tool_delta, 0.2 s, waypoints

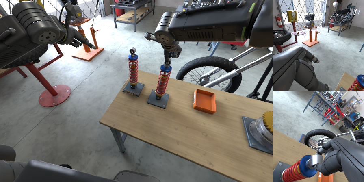R 151 304 462, 0 100 1, 62 -1 78, 0, tips 7 33 103, 17 54 104, 5 38 53, -9 35 47, -18 35 43. L -199 213 456, 54 73 42, 61 0 -79, 43, tips 13 0 104, 13 -75 107, 5 -36 62, -8 -34 55, -18 -33 50. Base. Camera 614, 0 75 66, 100 0 0

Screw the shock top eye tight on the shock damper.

R499502500501499507499t518530483i499483493m500500500r500501499l500500500 L500500501501500499499t500500500i500496499m500500499r500500499l501500499 B499500500
